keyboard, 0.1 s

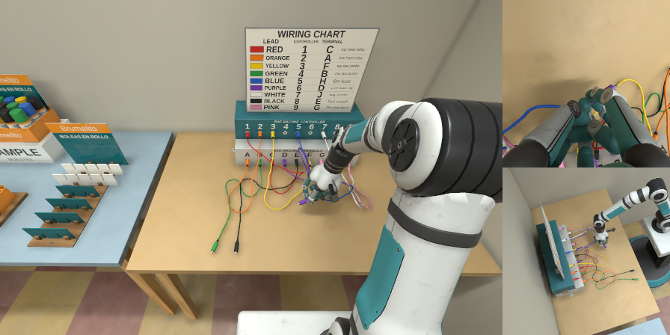R 215 648 493, -22 98 -5, -52 -7 85, 18, tips 0 25 106, 11 -4 147, 9 12 147, 5 -10 125, 24 9 79. Base. Head 0 45. Camera 1557, 0 71 71, 100 0 0

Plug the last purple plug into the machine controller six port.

> r7 e4 z6
